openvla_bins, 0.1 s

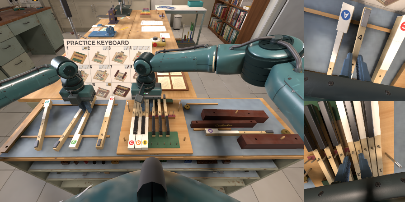R -20 31 559, 0 72 70, -100 0 0, 21. L -286 38 570, 0 71 71, 100 0 1, 11. Base. Head 0 45. Camera 488, 0 -71 -70

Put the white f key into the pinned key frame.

128 125 125 128 128 128 49 137 118 119 128 128 128 1 128 128 128 128 128
